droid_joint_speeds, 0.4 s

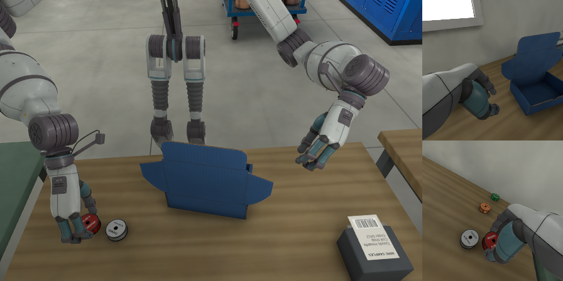R joints 82 30 -96 77 48 -44 60, 834 -63 867, -1 10 -100, 99 14 0, 49, tips 22 23 153, 29 92 154, 5 92 154. L joints 19 39 17 94 69 -76 -6, 632 494 964, 2 -46 -89, -99 9 -7, 27, tips 21 -34 153, 30 -82 154, 6 -82 154. Torso joints 553. Base. Camera 1181 303 1542, -71 -8 -70, -10 99 -1

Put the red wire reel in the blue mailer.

[0.03, 0.23, -0.02, 0.69, -0.21, -0.20, 0.19, 0.71, 0.000, 0.000, 0.000, 0.000, 0.000, 0.000, 0.000, 0.000, 0.000, 0.00, 0.00, 0.00, -0.01, 0.00, 0.00, -0.01, 0.77, 0.000, 0.000, 0.000, 0.000, 0.000, 0.000, 0.000, 0.000, 0.000, 0.001, 0.000, 0.000, 0.000]
